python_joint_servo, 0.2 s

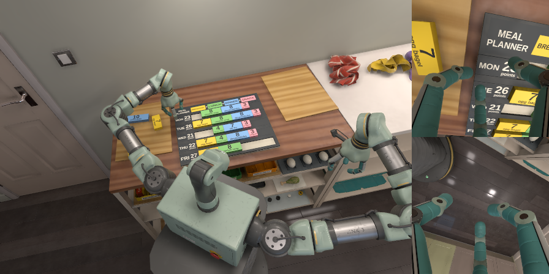R joints 115 62 -91 105 -124 136 -130, 428 -356 166, 0 0 -100, 56 -83 0, 48, tips 0 -54 147, 18 11 147, -19 10 147. L joints 110 70 -103 94 -122 117 -28, 455 466 69, 0 -1 -100, 98 -20 0, 48, tips 0 54 146, 18 -11 147, -18 -11 146. Torso joints 263. Base. Camera -220 -212 1041, 50 36 -79, 48 -87 -10
right.servo_j([2.011, 1.081, -1.585, 1.834, -2.163, 2.382, -2.270])
right.gripper.move(0.048)
right.move_thumb(0.000, -0.054, 0.147)
right.move_index(0.018, 0.011, 0.147)
right.move_middle(-0.019, 0.010, 0.147)
left.servo_j([1.927, 1.223, -1.796, 1.640, -2.127, 2.046, -0.480])
left.gripper.move(0.048)
left.move_thumb(0.000, 0.054, 0.146)
left.move_index(0.018, -0.011, 0.147)
left.move_middle(-0.018, -0.011, 0.146)
torso.move(0.263)
base.move(0.000, 0.000, 0.000)

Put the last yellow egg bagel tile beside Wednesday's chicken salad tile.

right.move_middle(-0.018, 0.010, 0.147)
left.servo_j([2.003, 1.349, -1.869, 1.625, -2.173, 2.082, -0.951])
left.move_index(0.017, -0.011, 0.146)
left.move_middle(-0.019, -0.011, 0.147)
